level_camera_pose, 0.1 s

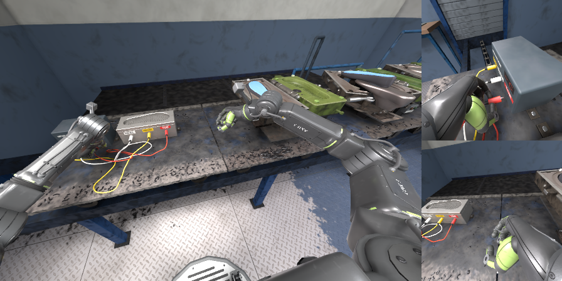R 24 351 463, -66 74 -13, -9 9 99, 9, tips 17 30 106, 18 65 108, 6 43 74, -10 40 66, -21 40 59. L -496 441 430, -9 89 46, 95 -7 32, 3, tips 17 -34 106, 19 -58 108, 6 -45 62, -10 -43 56, -22 -42 51. Base. Camera 473, 0 68 74, 100 1 0
R506588366434574487491509599009t500500500i500500500m500500500r500500500l500500500 L376610358491589546595493532003t500500500i500500500m500500500r500500500l500500500 B500500500

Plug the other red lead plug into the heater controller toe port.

R506588366435574487491509599009t500499500 L376610358491589545595493532000t500495498i501506497l501501501
